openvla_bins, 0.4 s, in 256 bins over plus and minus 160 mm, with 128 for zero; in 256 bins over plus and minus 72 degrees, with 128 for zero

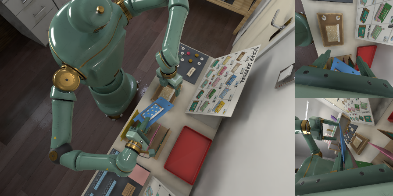R 3 104 724, 43 -73 53, 44 69 58, 7. L 109 -46 759, 17 48 86, 68 57 -45, 81. Base. Camera 920, 0 -31 -95

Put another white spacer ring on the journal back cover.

137 114 136 144 115 141 0 85 163 113 118 143 139 206 128 128 128
